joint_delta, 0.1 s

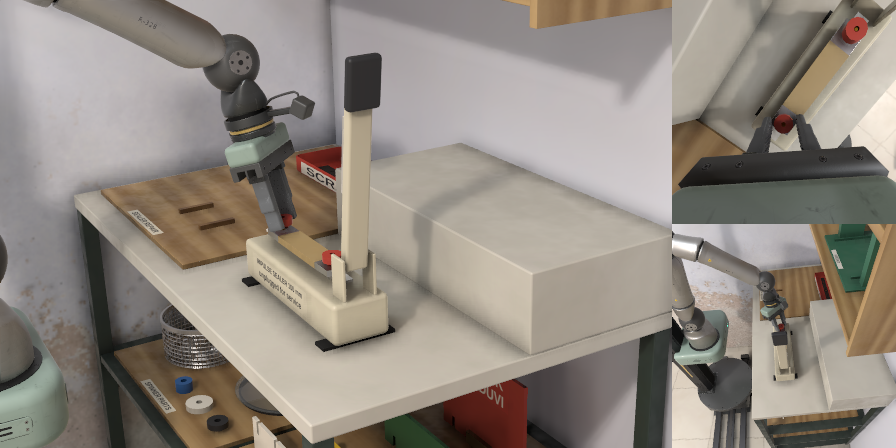R joints -7 3 -14 119 -13 46 48, 459 -90 102, 18 -20 -96, -74 -67 0, 34. Torso joints 392. Base. Camera -122 -1436 645, 41 84 -36, 89 -46 -4

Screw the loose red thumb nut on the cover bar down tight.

R538496501500596490164500
